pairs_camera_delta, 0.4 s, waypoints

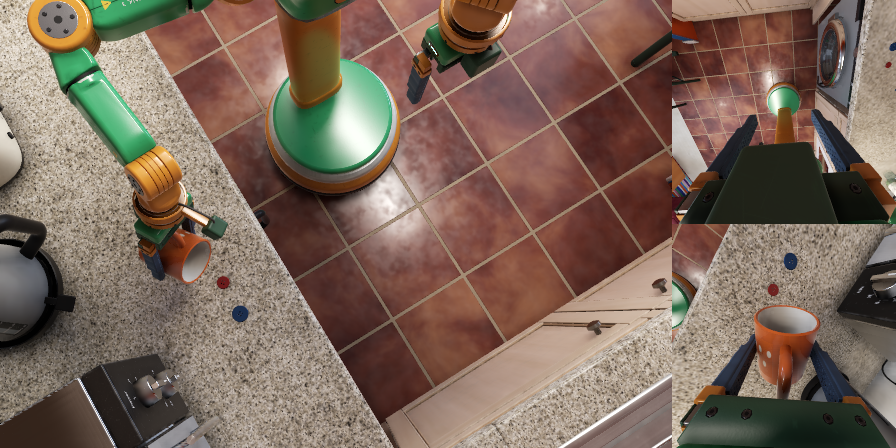R -251 44 975, -11 47 88, -47 75 -46, 70. L 135 -183 777, 0 15 99, -85 52 -8, 80. Camera 1972, 0 -15 -99

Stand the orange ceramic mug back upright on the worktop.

R: position x=+12 y=-12 z=+7 rotation rx=-10.4 ry=+26.4 rz=-6.8 grip=-10 | L: position x=+0 y=-1 z=+0 rotation rx=-0.1 ry=+0.1 rz=+0.0
